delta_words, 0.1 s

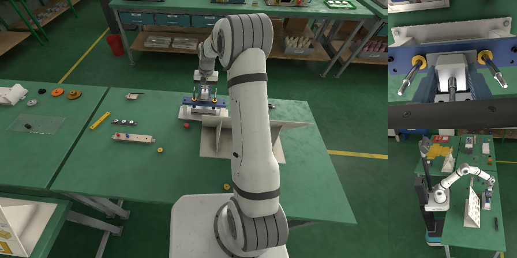R 56 595 672, 0 100 0, -99 0 10, 40. Base. Head -2 53. Camera 764, 0 80 60, 100 0 0

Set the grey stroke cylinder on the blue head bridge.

R down 1 near 2 tipaway 0 close 10 B500500500 E501500
